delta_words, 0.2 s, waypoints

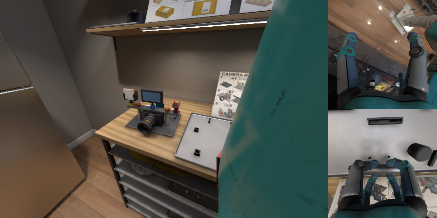R 531 327 445, -5 100 0, -34 -1 94, 28, tips 0 -20 123, 20 0 123, 0 21 123, -21 0 123. L -447 -242 -296, 0 100 0, 57 0 82, 126, tips 0 73 123, 73 0 123, 0 -73 123, -73 0 123. Base. Head -55 28. Camera 386, 0 47 88, 100 0 0

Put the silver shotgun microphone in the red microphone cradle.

R left 28 up 49 near 2 tipnear 2 cw 6 tipleft 7 close 15t500516492i478499488m500479489r521499489 L right 0 B500500500
